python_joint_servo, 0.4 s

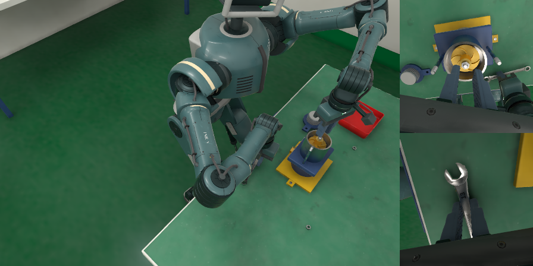R joints 87 40 -107 138 -106 80 0, 267 -119 19, 1 0 -100, 98 18 1, 13. L joints 118 13 -102 95 118 -83 -124, 406 -9 215, -1 -1 -100, -36 -93 1, 21. Torso joints 331. Base. Camera 488 -670 912, -41 45 -79, 74 68 0
right.servo_j([1.518, 0.692, -1.860, 2.414, -1.849, 1.390, 0.005])
right.gripper.move(0.013)
left.servo_j([2.063, 0.231, -1.775, 1.650, 2.052, -1.452, -2.173])
left.gripper.move(0.021)
torso.move(0.331)
base.move(0.000, 0.000, 0.000)

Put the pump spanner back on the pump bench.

right.servo_j([1.500, 0.689, -1.872, 2.405, -1.874, 1.383, 0.010])
right.gripper.move(0.001)
left.servo_j([2.063, 0.232, -1.775, 1.650, 2.053, -1.452, -2.174])
base.move(0.000, 0.000, 0.001)
